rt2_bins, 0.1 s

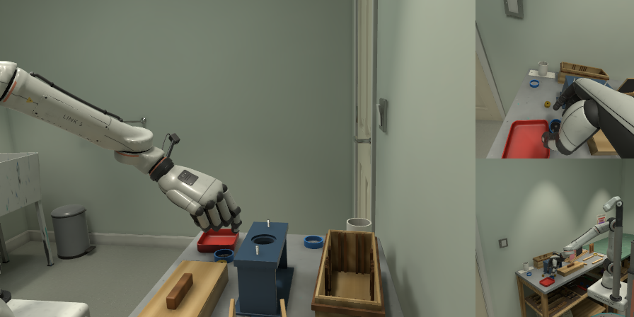R 467 342 902, 19 36 -91, 93 -38 4, 39, tips 21 24 176, 22 108 178, 9 62 106, -14 57 94, -30 55 85. Camera 685 -520 1245, -18 96 -19, 98 17 -6

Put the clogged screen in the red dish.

0 130 123 124 123 132 141 182 128 128 128 128 128 128 128 128 128 128 128 128 128 128 128
